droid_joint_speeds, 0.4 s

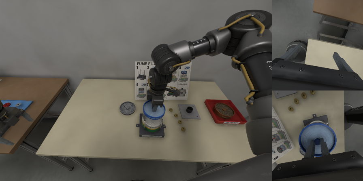R joints 110 28 -113 121 -70 8 -73, 450 -197 1053, 0 0 -100, -96 27 0, 19. L joints 108 57 -122 96 -73 8 21, 501 470 1012, 0 0 -100, 96 -28 0, 110. Torso joints 820. Base. Camera 130 -19 1520, 70 -17 -69, -24 -97 0

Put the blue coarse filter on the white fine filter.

[-0.02, 0.00, -0.01, 0.00, 0.00, -0.02, 0.00, 0.91, 0.00, 0.00, 0.00, 0.00, 0.00, 0.00, 0.00, 0.00, 0.000, 0.000, 0.000, 0.000]
